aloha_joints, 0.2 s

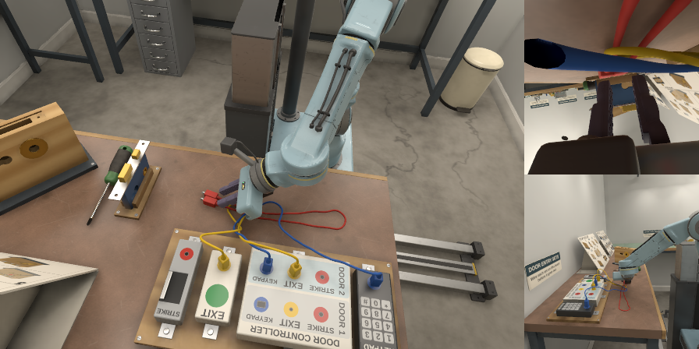R joints 80 13 -26 118 -75 56 -84, -171 -399 33, -76 -7 -65, 10 -99 0, 20. Torso joints 315. Base. Camera -71 -793 598, -4 63 -78, 99 14 6
[1.394, 0.227, -0.457, 2.058, -1.305, 0.983, -1.471, 0.27, 0.315, 0.000, 0.000, 0.000]

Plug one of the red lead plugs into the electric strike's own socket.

[1.404, 0.231, -0.444, 2.032, -1.302, 0.900, -1.519, 0.27, 0.315, 0.000, 0.000, 0.000]
